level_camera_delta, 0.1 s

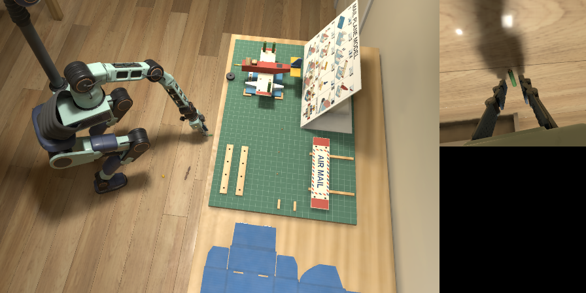R -111 2127 1331, 34 94 3, -7 0 100, 32. Base. Camera 2176, -1 87 50, 100 1 0

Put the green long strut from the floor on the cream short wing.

R501506500
